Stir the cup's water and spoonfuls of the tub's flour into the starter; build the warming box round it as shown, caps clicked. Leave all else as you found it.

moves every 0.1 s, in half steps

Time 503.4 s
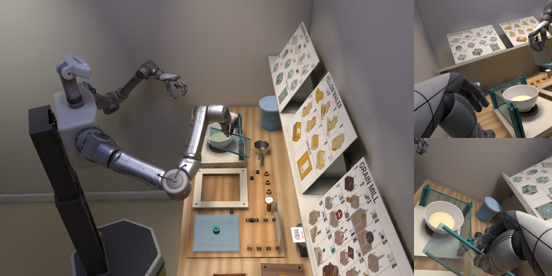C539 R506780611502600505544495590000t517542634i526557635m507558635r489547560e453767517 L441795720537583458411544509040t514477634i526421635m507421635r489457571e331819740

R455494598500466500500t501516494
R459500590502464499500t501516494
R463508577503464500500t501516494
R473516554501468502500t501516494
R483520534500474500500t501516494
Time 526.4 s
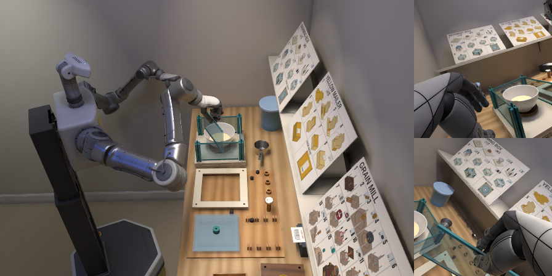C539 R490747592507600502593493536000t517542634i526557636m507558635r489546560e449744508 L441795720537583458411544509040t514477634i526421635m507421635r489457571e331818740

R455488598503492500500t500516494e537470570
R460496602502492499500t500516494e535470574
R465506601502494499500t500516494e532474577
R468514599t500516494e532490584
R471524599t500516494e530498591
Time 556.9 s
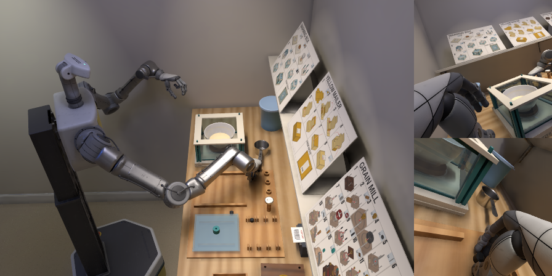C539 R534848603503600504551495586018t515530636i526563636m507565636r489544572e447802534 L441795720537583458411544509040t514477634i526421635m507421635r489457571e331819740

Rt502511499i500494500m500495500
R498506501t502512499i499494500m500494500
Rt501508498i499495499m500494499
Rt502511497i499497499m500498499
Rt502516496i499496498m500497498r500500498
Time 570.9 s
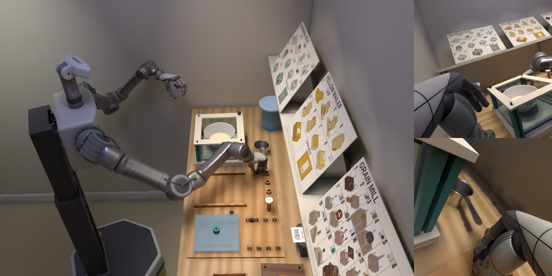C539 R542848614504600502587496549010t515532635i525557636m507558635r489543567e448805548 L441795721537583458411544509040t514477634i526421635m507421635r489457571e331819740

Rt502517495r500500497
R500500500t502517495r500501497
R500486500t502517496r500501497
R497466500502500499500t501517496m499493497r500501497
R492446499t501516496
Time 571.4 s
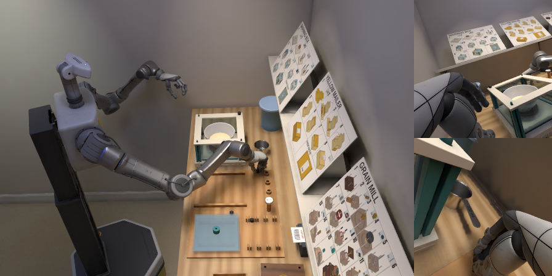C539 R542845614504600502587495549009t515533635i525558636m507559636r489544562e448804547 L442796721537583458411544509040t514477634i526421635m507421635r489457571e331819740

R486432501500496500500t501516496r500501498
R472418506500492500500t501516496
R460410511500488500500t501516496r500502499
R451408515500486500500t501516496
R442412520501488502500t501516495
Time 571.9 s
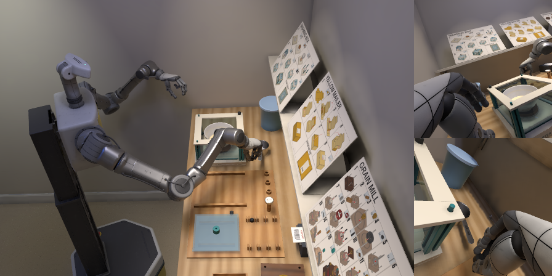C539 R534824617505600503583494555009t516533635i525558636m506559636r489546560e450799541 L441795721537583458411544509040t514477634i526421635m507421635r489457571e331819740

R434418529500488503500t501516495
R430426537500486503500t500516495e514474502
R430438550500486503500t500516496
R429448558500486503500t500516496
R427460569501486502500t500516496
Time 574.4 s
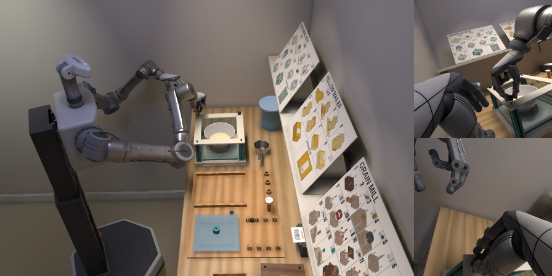C539 R468805693502600505551495586009t516533635i526557636m506559636r489547560e449795589 L441795721537583458411544509040t514477634i526421635m507421635r489457571e331819740

Rt498515496
R499498496t498515496
R501498494t498515496
Rt498515496
Rt498515496
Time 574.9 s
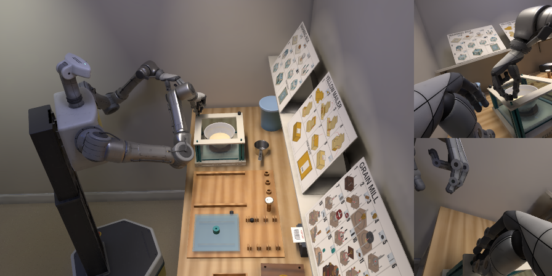C539 R468805693502600505551495586009t516533635i526557636m506559636r489547560e449795589 L441795721537583458411544509040t514477634i526421635m507421635r489457571e331819740

R498498497t498515496
Rt498515496
R499500498497500500500t498515496m500492496
R500506500493500501500t498515496
R501510502491500502500t497515496
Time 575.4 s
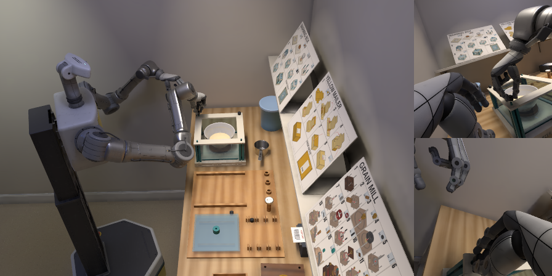C539 R468806693502600502551497586009t515533635i526557636m507559636r489547560e449794590 L441795721537583458411544509040t514477634i526421635m507421635r489457571e331819740

R501508502t497515496
R497506500497500500500t497515496
R498508497t497516496
R498506497t497516496
Rt497516496
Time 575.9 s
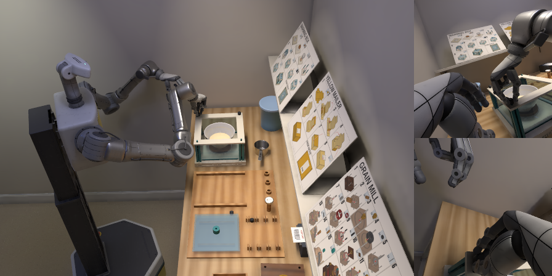C539 R469809693502600499551500586009t515532635i526557636m507558635r489547560e449794591 L441795721537583458411544509040t514477634i526421635m507421635r489457571e331819740

R499500498t497516495
Rt497516495i498494498
Rt497516495
R499500496t497516496
R499504496t497515496
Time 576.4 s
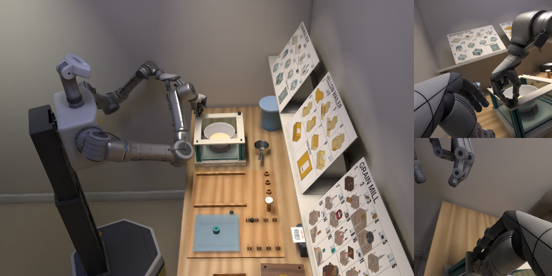C539 R469809693502600499551500586009t515533635i526558636m507559635r489547560e449794591 L441795721537583458411544509040t514477634i526421635m507421635r489457571e331819740

R498506497t497515496
Rt497515496
Rt498508498i499497499m500496498
Rt500501500i500501500m500499500
Rt500499500m500501500
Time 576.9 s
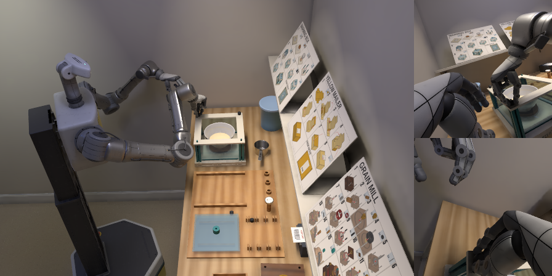C539 R468810693502600499551500586010t515532635i526558636m507559636r489547560e449794591 L441795721537583458411544509040t514477634i526421635m507421635r489457571e331819740

Ri500501500
Rt500499500i500501500m500501500
Ri500502500m500501500
Rt499496500i500506500m500506500
Rt499495499i500512500m500512499r500498505
Rt499494498i500513499m500513499r500497507
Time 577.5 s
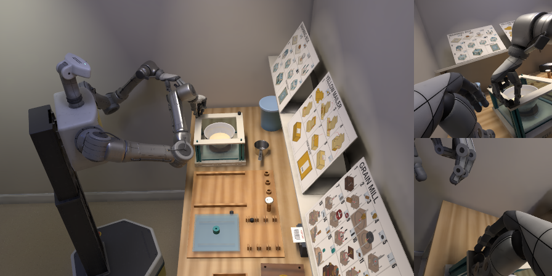C539 R468810693502600499551500586018t515528636i526562636m507563636r489547560e449795591 L441795721537583458411544509040t514477634i526421635m507421635r489457571e331819740

Ri500510500r500498508
Rt500499500i500505500r500499506
Rt500501500
Rt500503501m500500501r500500502
Rt500502500r500500501
hold
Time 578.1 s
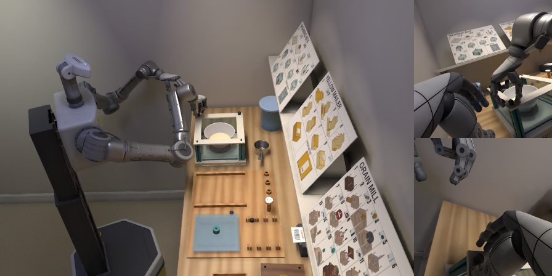C539 R468810693502600499551500586032t515526635i526574636m507575636r489544571e449795591 L441795721537583458411544509040t514477634i526421635m507421635r489457571e331819740

hold
R500486497
R500474497
R498468497
R498464497
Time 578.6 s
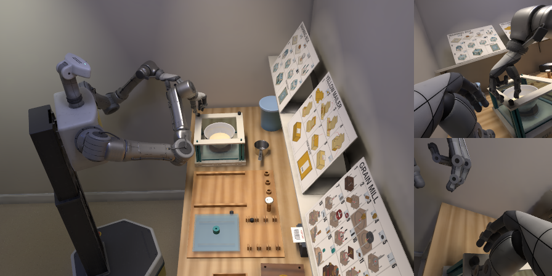C539 R468805693502600499551500586032t515526634i526574636m507574636r489544571e449792592 L441795721537583458411544509040t514477634i526421635m507421635r489457571e331819740

R498468497
R498478497
R499488498
hold
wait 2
Rt500499500i500502500m500500499
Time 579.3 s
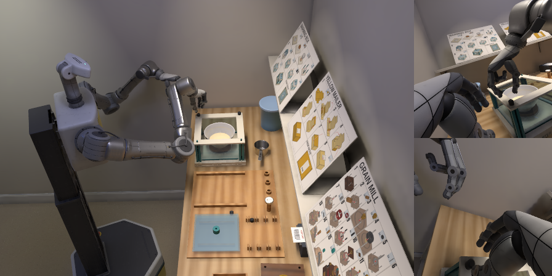C539 R469801693502600499551500586032t515526634i526574636m507574636r489544571e450790593 L441795721537583458411544509040t514477634i526421635m507421635r489457571e331819740

Rt498492501i498511502m499491494
Rt496479502i496524502m498479476
Rt495470500i493528500m499474457
Rt496473498i493525497m501483455
Rt497483496i494515496m501494474
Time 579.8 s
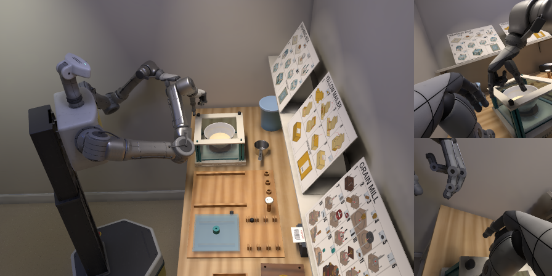C539 R469801693502600499551500586066t509495635i518608636m506547588r489544571e450790593 L441795721537583458411544509040t514477634i526421635m507421635r489457571e331819740

Rt499492498m501498490
Rm500500495
hold
R502498486500502500500t501506501i500499500m500501497e505496491
R505498468500506503500t502510501i500496500
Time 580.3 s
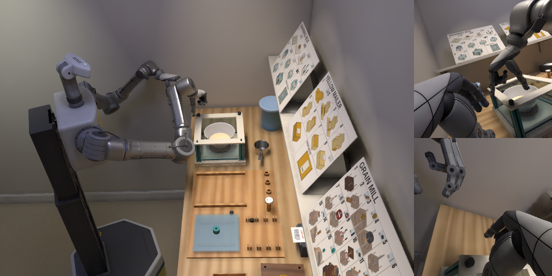C539 R469801693502600499552500585069t509491633i516606636m506547581r489544571e451790592 L441795721537583458411544509040t514477634i526421635m507421635r489457571e331819740

R512498447498512504500t502512500i500494499
R519498427495516504500t502510500i500496499
R522498412494518505500t502509500i500497498
R525500399495520506500t502510500i500496499
R528502392495522506500t502511500i500493499
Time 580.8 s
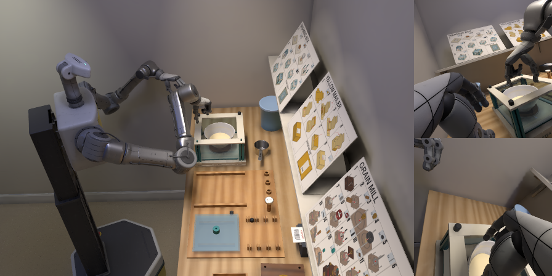C539 R475802670496600496566505575046t512510634i516596635m507547580r489544571e453793578 L441795721537583458411544509040t514477634i526421635m507421635r489457571e331819740

R526504391494522505500t502511500i500490500
R528506392494522505500t502510500i500489500
R528506392495522504500t502509500i500489500e501506420
R526508391495522504500t501508500i500489500e508486405
R528510389495522504500t501506500i500489500e503484404
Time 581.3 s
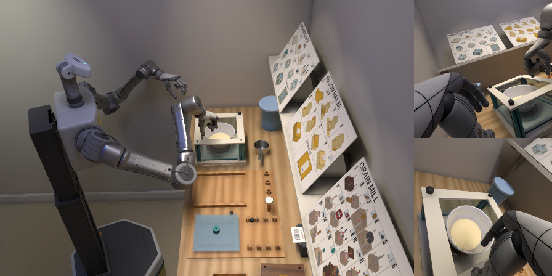C539 R482804641492599494579510560023t514524634i516580635m507547580r489544571e454796555 L441795721537583458411544509040t514477634i526421635m507421635r489457571e331819740

R529512391497522502500t500502500i500497500e494492408
R528514392497520502500t499501499i500496499m500500499e492480402
R528516392496520501500t500498500i500499500m500500499e487480401
R529514394497520500500t500502500i499496500m499500500e478492413
R527518395499520498500m500500501
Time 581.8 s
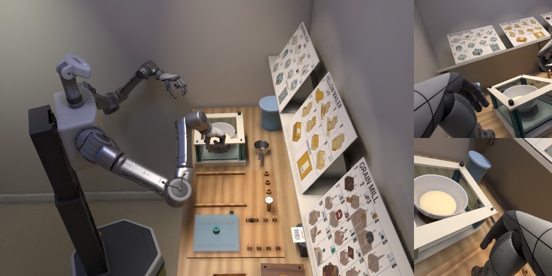C539 R490808611490599494590512543019t514526634i516575635m506547580r489544571e450793528 L441795721537583458411544509040t514477634i526421635m507421635r489457571e331819740

R527520395499520498500t501504500i500497500
R527520395499520498500i501496500m501500500
R526522396498520497500t500499500i500499500
R526528396498520494500t499500500i500499500
R524532398499520493500i499501500m499500500
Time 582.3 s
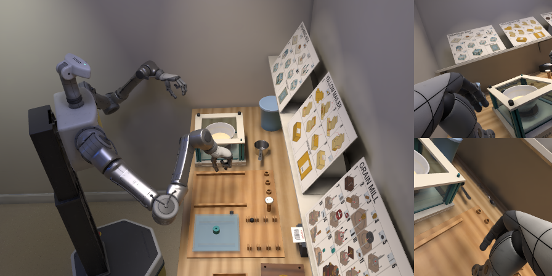C539 R497814586492600495596510527016t515527634i516572635m507547580r489544571e438793507 L441795720537583458411544509040t514477634i526421635m507421635r489457571e331819740

R524536400501520492500
R522540402501520492500t500501500e442520451
R520548406503520490500e440526458
R518556410503520490500e439526461
R514560421503518490500
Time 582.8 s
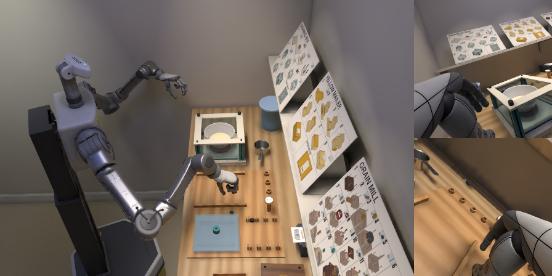C539 R504828557499600499600501507015t515529634i516572635m506547580r489544571e422798493 L441795720537583458411544509040t514477634i526421635m507421635r489457571e331819740

R511558439501516489500
R505548458503512490500
R502536473502510493500
R500522487
R499508496
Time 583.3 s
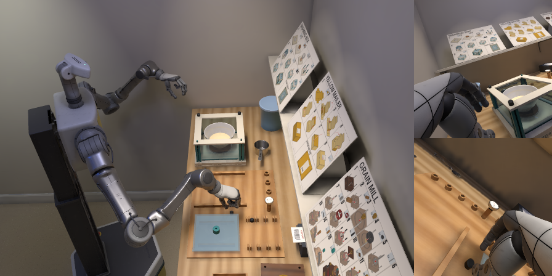C539 R506839548505600500600495498015t515529634i516572635m506547580r489544571e412804490 L441795720537583458411544509040t514477634i526421635m507421635r489457571e331819740

hold
hold
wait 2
R498498504
hold
hold
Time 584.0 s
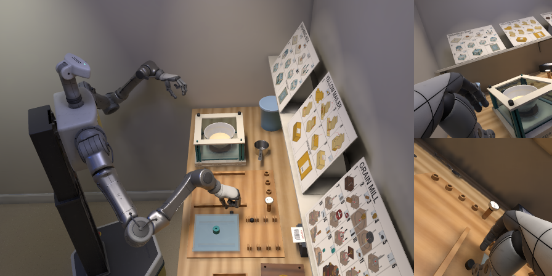C539 R506839549505600500600495498015t515529634i516572635m506547580r489544571e412804490 L441795720537583458411544509040t514477634i526421635m507421635r489457571e331819740

hold
R497512500
R497526500
R498532501
R500532500
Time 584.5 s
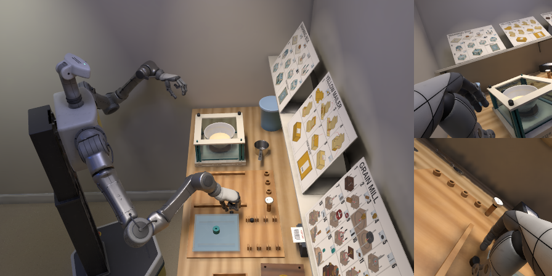C539 R506845549505600500600495498015t515529634i516572635m506547580r489544571e411806491 L441795720537583458411544509040t514477634i526421635m507421635r489457571e331819740

R499528498
R497522500
R497512500
hold
Rt500502500i500497500
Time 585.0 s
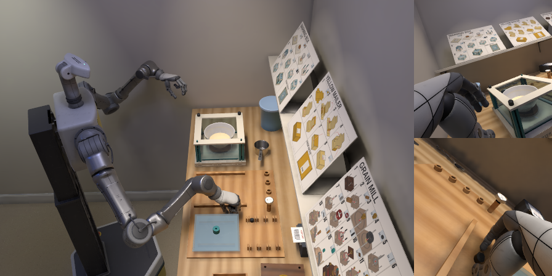C539 R506848549505600500600495498014t515529634i516572635m506547580r489544571e410809492 L441795720537583458411544509040t514477634i526421635m507421635r489457571e331819740

Rt500503500i500495500
hold
Rt500504500i500495500
Ri501495500
Rt501504500i501495500
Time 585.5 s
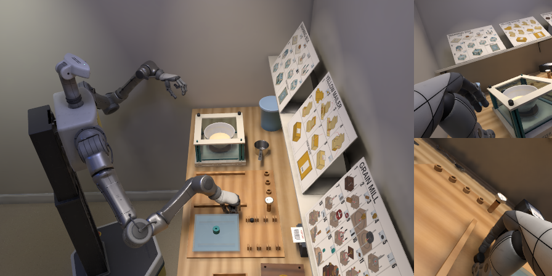C539 R506848549505600500600495498010t515530634i517565636m506547580r489544571e410809492 L441795720537583458411544509040t514477634i526421635m507421635r489457571e331819740

Rt501505500i501495500
Rt501506500i500495500
Ri500495500
Rt501504499i500498499
Rt501509498i501494498m500500499r500500499
